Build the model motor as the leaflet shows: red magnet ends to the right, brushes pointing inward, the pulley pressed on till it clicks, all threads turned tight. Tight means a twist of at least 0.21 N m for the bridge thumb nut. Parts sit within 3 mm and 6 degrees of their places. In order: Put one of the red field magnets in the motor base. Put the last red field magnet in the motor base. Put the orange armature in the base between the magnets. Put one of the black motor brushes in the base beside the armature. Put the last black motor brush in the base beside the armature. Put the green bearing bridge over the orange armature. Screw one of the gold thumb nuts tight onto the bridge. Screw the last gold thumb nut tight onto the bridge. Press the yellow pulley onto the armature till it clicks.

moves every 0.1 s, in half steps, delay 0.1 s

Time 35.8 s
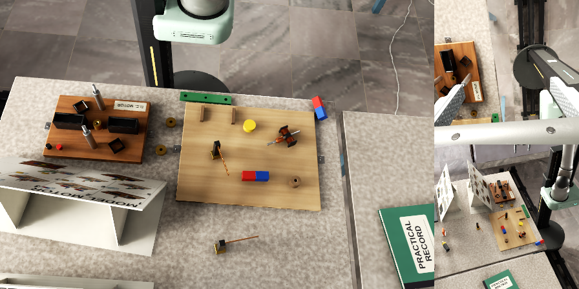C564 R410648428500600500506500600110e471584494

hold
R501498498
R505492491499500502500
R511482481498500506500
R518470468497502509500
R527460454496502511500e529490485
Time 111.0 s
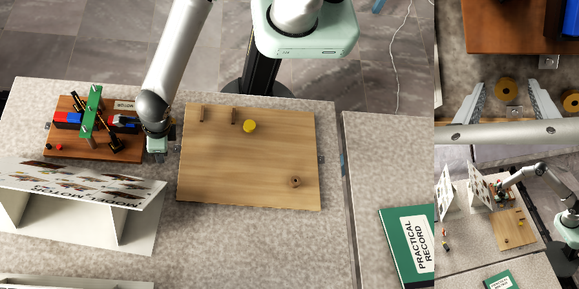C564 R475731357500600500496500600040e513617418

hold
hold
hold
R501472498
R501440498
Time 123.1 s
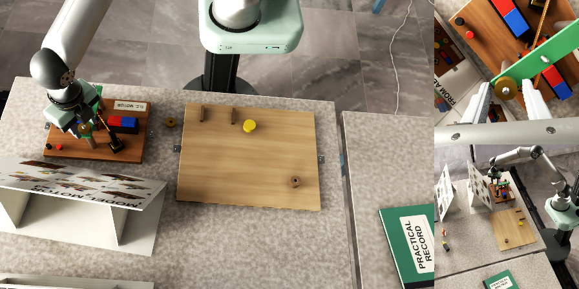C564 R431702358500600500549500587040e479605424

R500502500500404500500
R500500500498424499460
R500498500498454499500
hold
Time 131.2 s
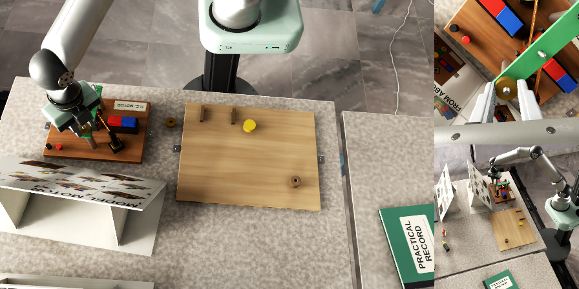C564 R431703357500600500576500565027e480605423

R501500503502610501500
R501500503502612501500
R501500503502612501500
R501500503502612501500
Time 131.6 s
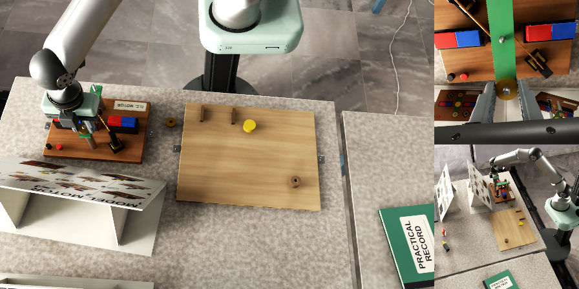C564 R431703357500600500599500485027e485605418

R501500503500610500500
R501500503501610498500
R502500501503612499500
R502500501502612501500
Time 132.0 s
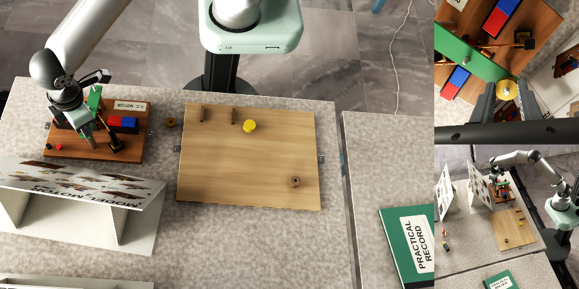C564 R431703357500600500553500415027e490605414

R504500501500610500500
R504500501500610500500
R502500501501612498500
R502500501501612498500
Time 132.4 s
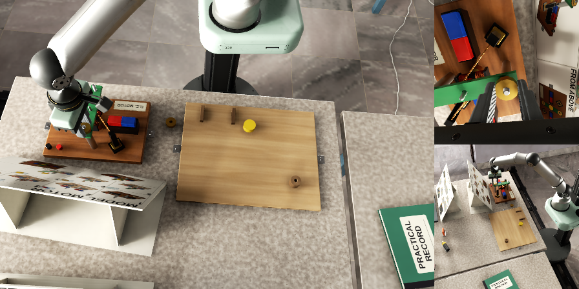C564 R431703358500600500471500404027e496607409

R502500501502610501500
R502500501502610501500
R503500499500612500500
R503500499500608500500
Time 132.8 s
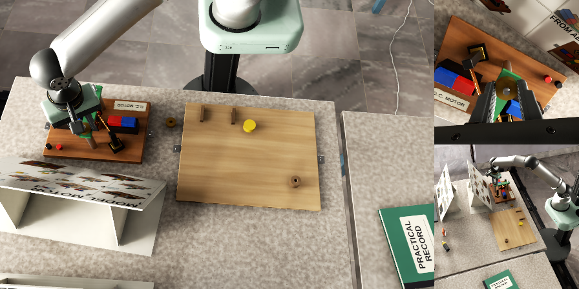C564 R431703358500600500409500460027e500609404

R503500499500592500500
R503500499500570500500
R503500499500538500500
R500500500500512500500
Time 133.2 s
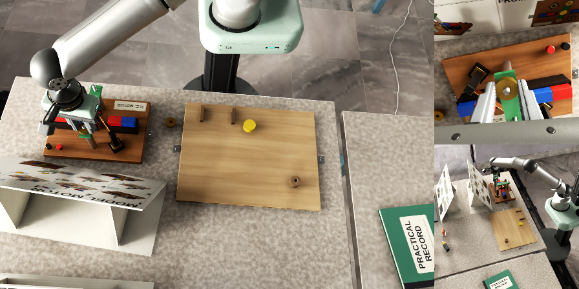C564 R431703358500600500402500521027e504612400

hold
hold
R503500499500500500513
hold
R500500500
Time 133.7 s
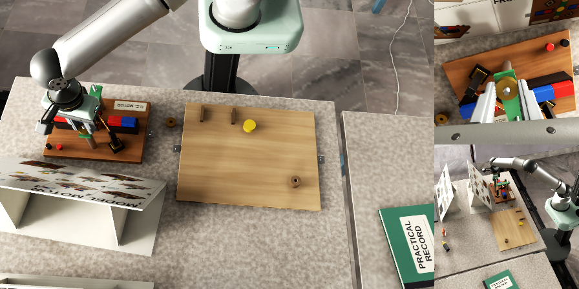C564 R431703358500600500403500523038e505613400

hold
R500500500500484500500
R500500500500456500500
R499500502500430500500
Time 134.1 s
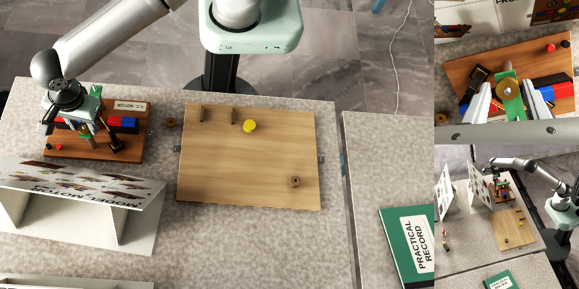C564 R432703357500600500402500518040e505612400

R499500502500406500500
R500500500500392500500
R500500500500388500500
R499498497500390500500
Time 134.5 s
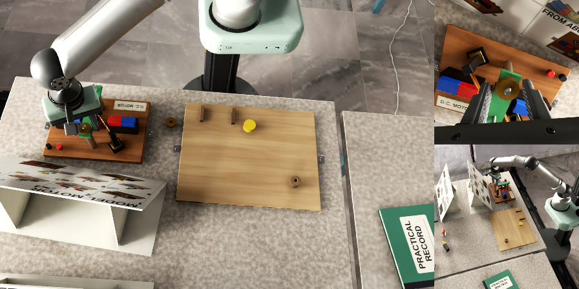C564 R431703358500600500412500453040e501609404

R500498500500390500500
R500500500501388498500
R500500500501388498500
R500500500500390500500
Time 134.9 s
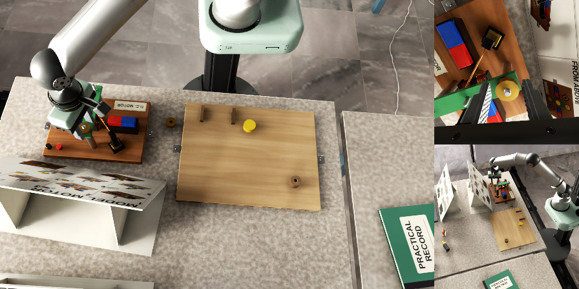C564 R431703358500600500478500402040e495607409

R500500500500390500500
R500500500500388500500
R500500500498388499500
R499500502500390500500
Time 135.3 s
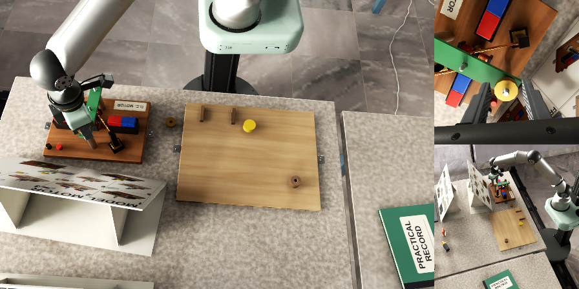C564 R431703357500600500560500420040e490605414

R500500500500390500500
R501500498501388498500
R500500500500390500500
R500502500500390500500
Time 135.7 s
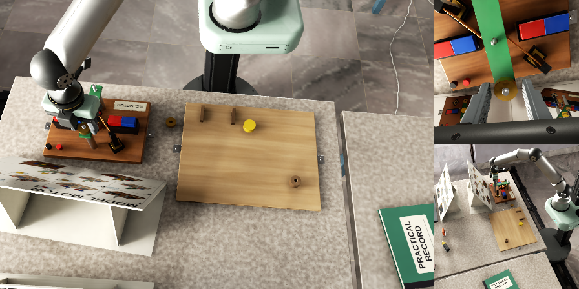C564 R431703357500600500600500493040e485605418

R499500502500388500500
R499500502500388500500
R500500500500390500500
R501500498500390500500
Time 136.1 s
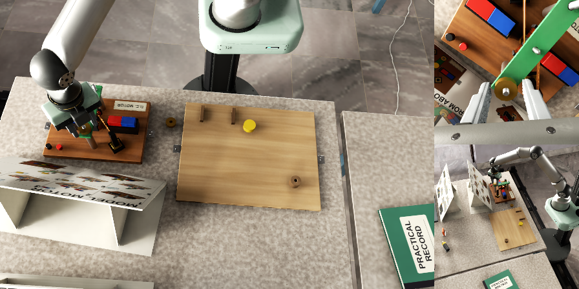C564 R431703358500600500571500571040e480605423

R500500500501388498500
R499500502501398498500
R500500500498418499500
R500500500498446499460
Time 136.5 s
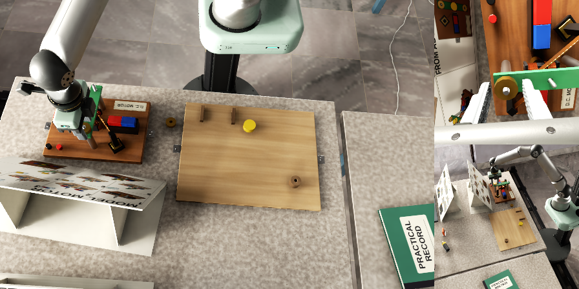C564 R431703358500600501496499600040e475606427

R500500500500476500500
hold
hold
hold
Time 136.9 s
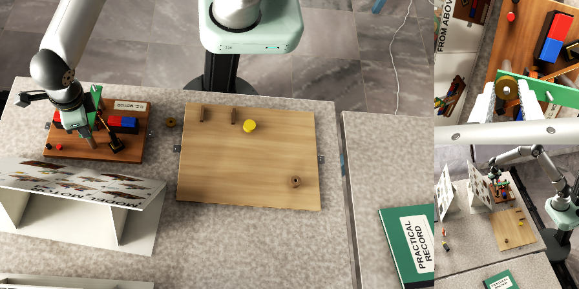C564 R431703358500600500471500596029e473606428

hold
R500500500500530500500
R500500500500560500500
R500500500500584500500
R500500500500602500500
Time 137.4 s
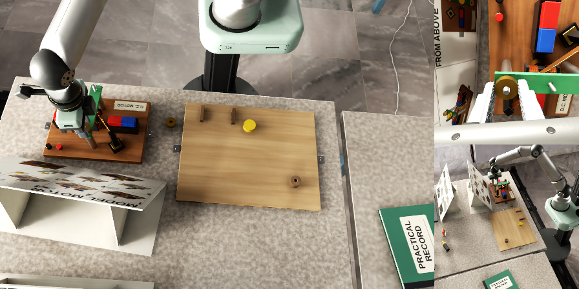C564 R431703357500600500502500600029e475606427

R499500502502610501500
R499500502502612501500
R499500502502612501500
R499500502502612501500
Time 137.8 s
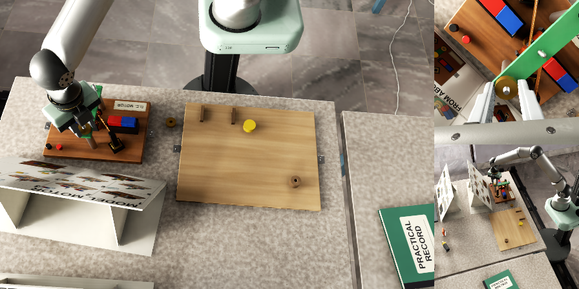C564 R431703357500600500576500565029e480605423

R501500503502612501500
R501500503502610501500
R501500503500610500500
R501500503500612500500
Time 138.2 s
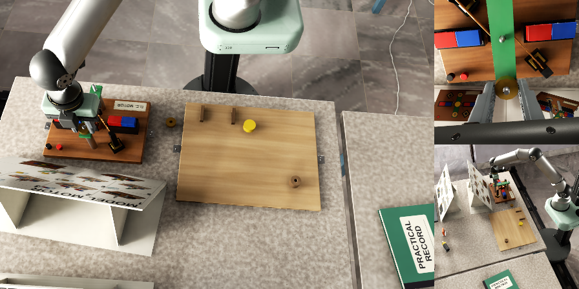C564 R431703357500600500599500485029e485605418

R503500503503612499500
R503500503503610499500
R503502503501610498500
R503502503500612500500
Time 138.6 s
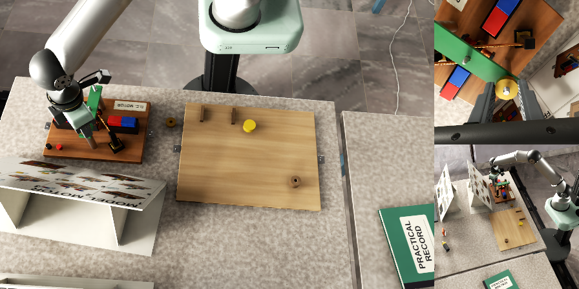C564 R431703357500600500554500416029e490605414

R504502501503612499500
R504500501501612498500
R504500501501610498500
R504500501502610501500
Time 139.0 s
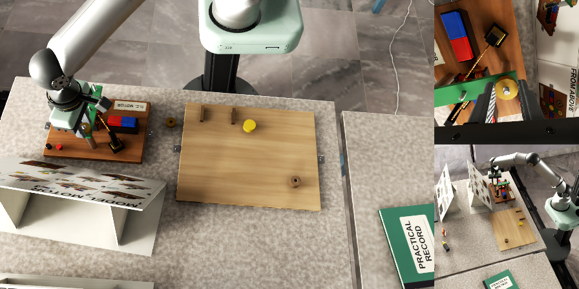C564 R431703358500600500471500404029e495607409

R504500499502612501500
R504502499500612500500
R503502499500610500500
R503502499500608500500
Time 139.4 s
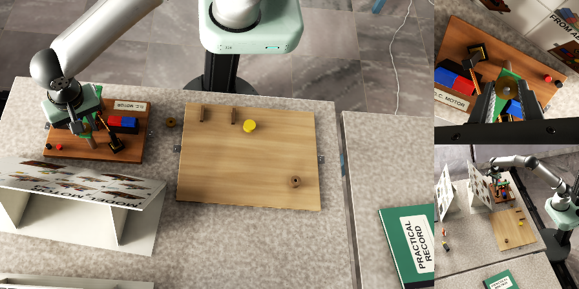C564 R431703358500600500408500460029e500609404

R503500499500592500500
R503500499500570500500
R501500498500540500500
hold
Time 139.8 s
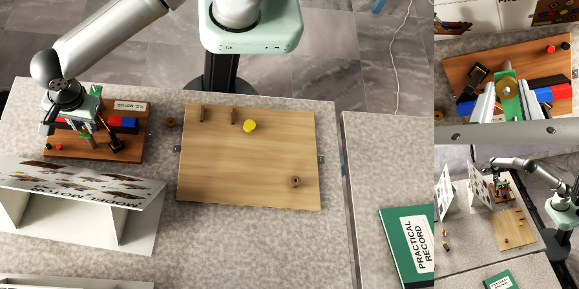C564 R431703358500600500402500521029e504612400

hold
R501500498500498500511
hold
hold
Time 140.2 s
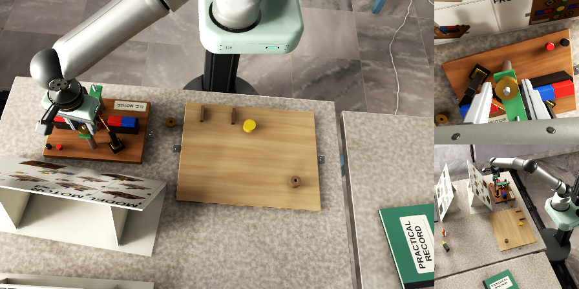C564 R431703358500600500403500523040e505613400

hold
R500502500500496500500
R500500500500472500500
R499500502500442500500
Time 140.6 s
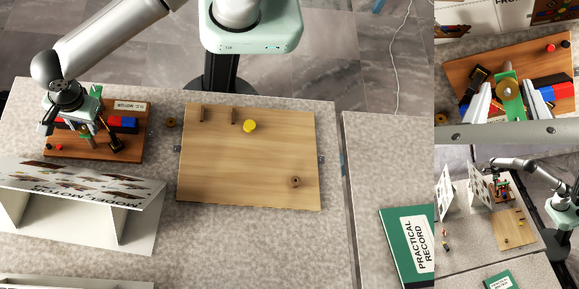C564 R431703357500600500402500519040e505613400

R499500502500416500500
R500500500500398500500
R500500500501390498500
R500500500501388498500
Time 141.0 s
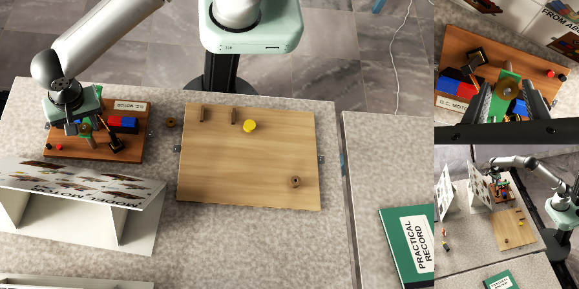C564 R431703358500600500412500453040e501610404

R501500498498390499500
R500500500498390499500
R500500500500388500500
R500498500500388500500
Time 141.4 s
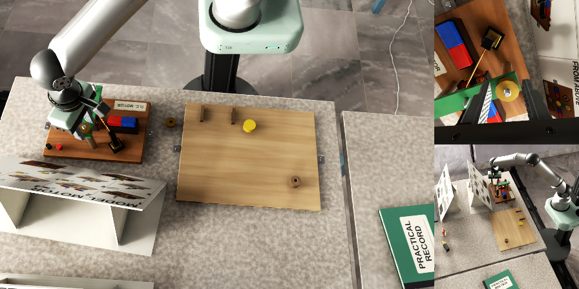C564 R431703358500600500478500402040e496607409

R502500501500390500500
R500500500500390500500
R500500500500388500500
R500500500500388500500
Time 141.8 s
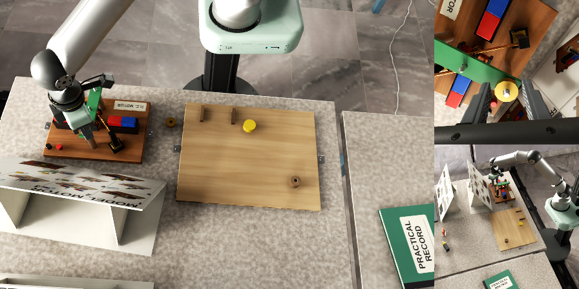C564 R431703358500600500560500420040e491605413

R500500500500390500500
R500500500500390500500
R500500500501390498500
R500500500501388498500
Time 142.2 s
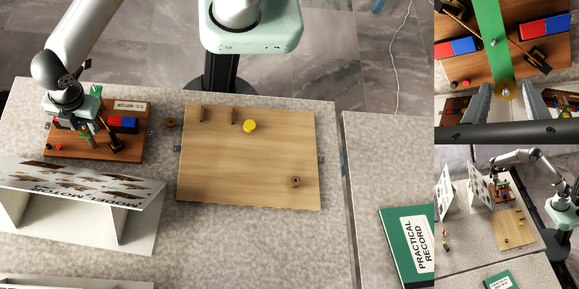C564 R431703358500600500600500492040e486605418

R498500499500388500500
R500500500500390500500
R500500500500390500500
R500500500498388499500
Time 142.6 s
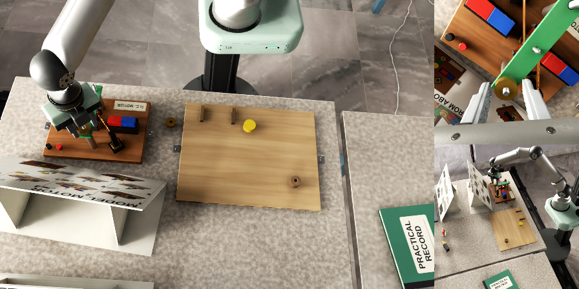C564 R431703358500600501571499570040e481605422

R502500501498388499500
R500502500500392500500
R500500500500408500500
R500500500500430500460
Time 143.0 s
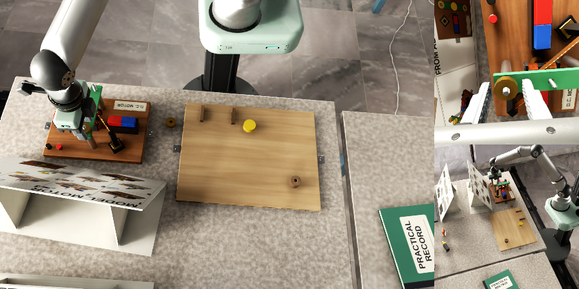C564 R431703358500600500496500600040e475606426

R500500500500462500500
R500500500500488500500
hold
hold
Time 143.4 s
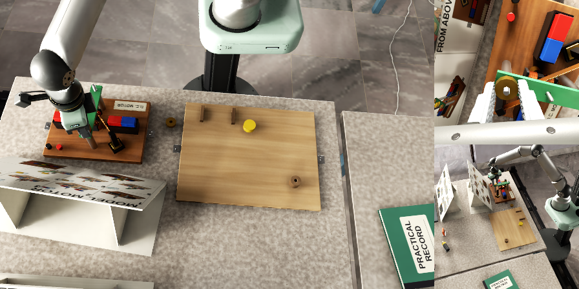C564 R431703358500600500471500596029e473606428

hold
R500500500500530500500
R500500500500562500500
R500500500500588500500
R500500500500606500500
